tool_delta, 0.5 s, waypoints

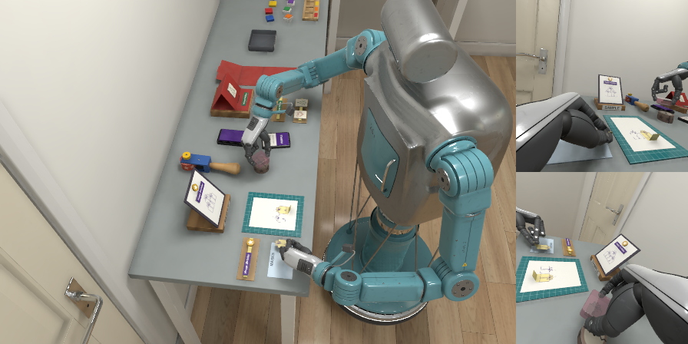R -48 1072 903, 18 96 -23, -79 0 -61, 26, tips 15 18 124, 16 73 126, 6 45 63. L 38 1119 623, -18 55 82, 96 29 2, 0, tips 15 -41 125, 17 -51 125, 7 -44 67. Base. Camera 1157, -4 78 62, 100 5 0

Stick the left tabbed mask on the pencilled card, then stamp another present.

R500500500500500500485t502517497i501485497m500500500 L548507580499502502500t501492498i501504498m500500500 B500500500
